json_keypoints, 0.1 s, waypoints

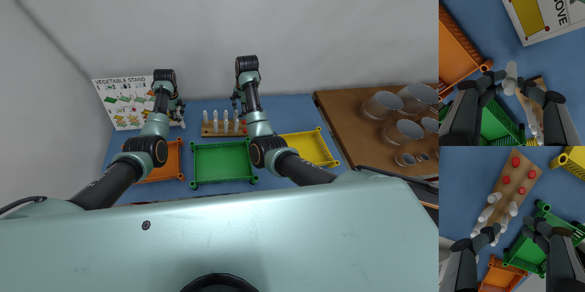R 597 -154 217, -1 0 -100, -87 -50 0, 36, tips 0 -27 145, 12 26 147, -12 26 147. L 633 151 164, 0 0 -100, 85 -53 0, 13, tips 0 15 144, 12 -17 145, -12 -15 145. Base. Camera 119 -5 794, 45 -5 -89, -11 -99 0
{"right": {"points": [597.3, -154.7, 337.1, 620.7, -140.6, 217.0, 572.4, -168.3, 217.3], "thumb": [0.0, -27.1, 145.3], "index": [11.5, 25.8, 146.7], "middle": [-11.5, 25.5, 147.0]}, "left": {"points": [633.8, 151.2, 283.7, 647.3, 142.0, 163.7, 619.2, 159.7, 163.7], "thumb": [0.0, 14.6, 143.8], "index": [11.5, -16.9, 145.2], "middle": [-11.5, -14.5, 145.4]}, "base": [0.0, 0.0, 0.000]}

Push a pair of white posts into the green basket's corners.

{"right": {"points": [597.5, -155.8, 336.8, 620.7, -141.1, 216.7, 572.5, -168.9, 216.9], "thumb": [0.0, -26.9, 146.1], "index": [11.5, 26.2, 147.0], "middle": [-11.5, 25.9, 147.0]}, "left": {"points": [633.8, 151.0, 283.7, 641.7, 144.6, 163.7, 624.8, 155.3, 163.7], "thumb": [0.0, -12.2, 128.9], "index": [11.5, 5.8, 135.4], "middle": [-11.5, 6.7, 135.5]}, "base": [-0.3, -0.3, -0.001]}
